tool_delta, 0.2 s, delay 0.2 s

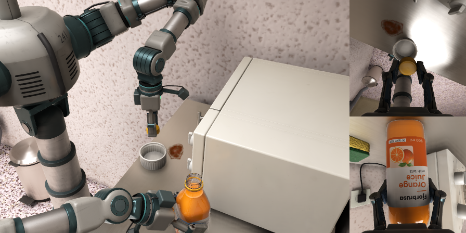R 48 621 442, 80 53 28, -33 0 94, 71. L -67 575 717, 0 100 -1, -3 -1 -100, 39. Camera 728, 0 60 80, 100 0 0

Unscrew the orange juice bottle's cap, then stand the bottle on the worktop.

R499500500500499500491 L496488535501500511461
